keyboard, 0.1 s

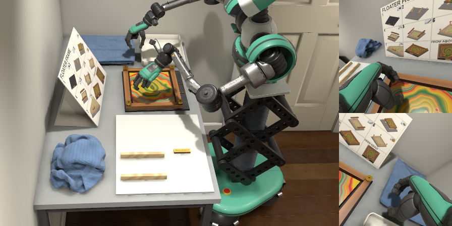R -96 1188 2005, -1 100 -9, -100 -2 -8, 36, tips 15 22 125, 24 73 126, 6 72 125, -10 40 66, -22 39 60. L -52 1211 1688, -25 96 14, 70 7 72, 36, tips 15 -21 124, 24 -72 125, 6 -72 125, -10 -40 66, -21 -39 60. Base. Camera 1300, 4 63 78, 100 -7 0

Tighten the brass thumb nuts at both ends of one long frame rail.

R> a3 f2 s5 i1 q4 L> a7 f2 s11 q3 l2 x1
